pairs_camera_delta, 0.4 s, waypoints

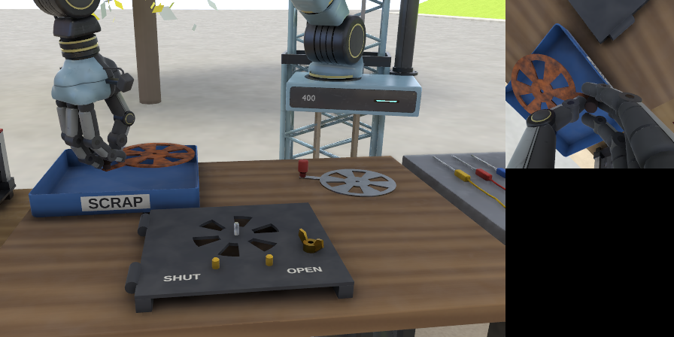R -264 -31 875, 9 89 45, -58 42 -70, 17, tips 0 -17 175, 30 -5 172, 0 23 179, -30 -4 172. Base. Camera 372, 0 -94 -33

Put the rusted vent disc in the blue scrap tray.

position x=-44 y=-19 z=+51 rotation rx=+0.4 ry=+7.5 rz=+2.5 grip=-15 thumb thumb_x=+0 thumb_y=+22 thumb_z=-11 index index_x=+0 index_y=+0 index_z=+0 middle middle_x=+0 middle_y=-25 middle_z=-9 ring ring_x=+0 ring_y=+0 ring_z=+0 | base forward=+0 left=+0 turn_left=+0.0
